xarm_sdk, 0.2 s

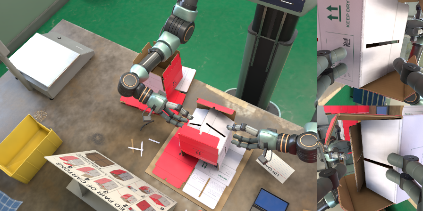R 549 -73 239, -8 92 -39, 3 -39 -92, 53, tips 0 -40 145, 12 30 147, -12 28 146. L 500 94 212, 14 -93 -33, 5 -33 94, 60, tips 0 39 145, 12 -38 146, -12 -38 146. Base. Camera 943 203 1151, -37 -36 -85, -55 83 -12
right.set_servo_cartesian([548.6, -73.2, 238.8, -113.0, 0.2, 5.1])
right.set_gripper_position(355)
right.move_thumb(0.0, -40.3, 145.3)
right.move_index(11.5, 30.4, 146.8)
right.move_middle(-11.5, 28.4, 146.4)
left.set_servo_cartesian([499.8, 93.9, 212.0, 109.5, -0.1, 8.6])
left.set_gripper_position(405)
left.move_thumb(0.0, 39.2, 145.3)
left.move_index(11.5, -38.2, 146.2)
left.move_middle(-11.5, -38.0, 146.4)
base.move(0.0, 0.0, 0.0)

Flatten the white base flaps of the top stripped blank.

right.set_servo_cartesian([548.0, -73.3, 245.5, -114.6, -0.1, 5.6])
right.set_gripper_position(225)
right.move_thumb(0.0, -28.3, 145.3)
right.move_index(11.5, 19.4, 146.8)
right.move_middle(-11.5, 22.5, 146.4)
left.set_servo_cartesian([504.0, 89.9, 213.2, 110.2, -0.1, 9.2])
left.set_gripper_position(408)
left.move_thumb(0.0, 38.8, 145.2)
left.move_index(11.5, -38.2, 146.5)
left.move_middle(-11.5, -38.3, 146.3)
